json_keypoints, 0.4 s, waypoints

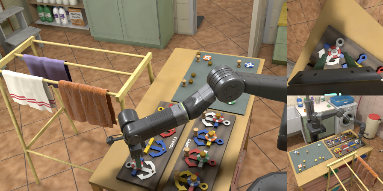R 684 426 74, 0 0 -100, 64 -77 0, 58. Base. Camera 199 1127 1109, 39 -67 -64, -90 -41 -12
{"arm": {"points": [683.9, 427.1, 194.2, 659.2, 456.7, 74.0, 709.0, 396.3, 74.4]}, "base": [0.0, 0.0, 0.000]}

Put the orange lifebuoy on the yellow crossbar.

{"arm": {"points": [681.4, 336.7, 224.2, 655.0, 368.9, 104.4, 707.3, 305.3, 104.0]}, "base": [0.2, -0.8, 0.000]}
